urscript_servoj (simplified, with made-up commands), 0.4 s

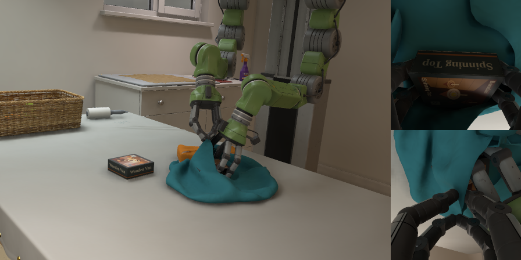R joints -32 2 39 62 163 92 39, 533 134 854, 27 38 -88, -82 58 -1, 0, tips 19 -3 145, 18 8 150, -18 4 147, -18 -5 147. L joints 3 -10 20 88 39 -92 -91, 521 171 767, 37 -18 -91, 42 91 -1, 86, tips 18 52 147, 18 -50 146, -18 -51 147, -18 51 146. Torso joints 726. Camera 1296 870 1123, -68 -70 -23, -72 69 7
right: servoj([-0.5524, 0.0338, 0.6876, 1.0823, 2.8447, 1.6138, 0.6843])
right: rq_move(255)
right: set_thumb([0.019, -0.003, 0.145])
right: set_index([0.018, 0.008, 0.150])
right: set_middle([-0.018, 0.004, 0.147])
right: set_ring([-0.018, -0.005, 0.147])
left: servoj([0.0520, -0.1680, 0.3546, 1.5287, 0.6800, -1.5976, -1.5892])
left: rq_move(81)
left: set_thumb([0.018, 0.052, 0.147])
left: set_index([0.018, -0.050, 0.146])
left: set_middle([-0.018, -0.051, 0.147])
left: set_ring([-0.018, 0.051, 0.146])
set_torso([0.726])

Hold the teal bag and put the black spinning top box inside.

right: servoj([-0.5527, 0.0337, 0.6871, 1.0824, 2.8449, 1.6128, 0.6853])
right: set_thumb([0.018, 0.022, 0.129])
right: set_index([0.018, -0.037, 0.116])
right: set_middle([-0.018, -0.035, 0.117])
right: set_ring([-0.018, 0.035, 0.117])
left: servoj([0.0513, -0.1669, 0.3552, 1.5277, 0.6798, -1.5999, -1.5864])
left: rq_move(56)
left: set_thumb([0.018, 0.059, 0.147])
left: set_index([0.018, -0.059, 0.146])
left: set_middle([-0.018, -0.059, 0.147])
left: set_ring([-0.018, 0.059, 0.147])
